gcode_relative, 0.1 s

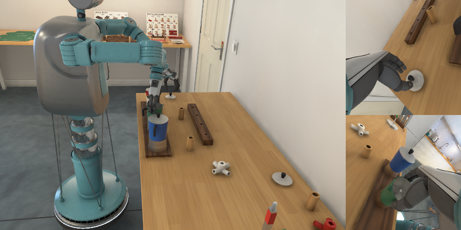R 390 -147 942, 0 1 -100, -33 -94 0, 70, tips 16 5 124, 21 90 125, 4 91 125. L 529 269 862, 0 0 -100, -84 54 0, 40, tips 15 -20 124, 21 -74 125, 4 -74 125. Base. Camera 280 -1303 1532, 15 87 -48, 99 -14 5

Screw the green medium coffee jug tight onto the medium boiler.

T1 G91 G1 X-0.2 Y-0.4 Z-0.3 A-0.1 B-0.1 C-0.9 S55.4
T1 M100 (thumb) 0.0 1.6 -0.7
T1 M100 (index) -0.6 -2.5 -0.7
T1 M100 (middle) -0.1 -2.6 -0.9
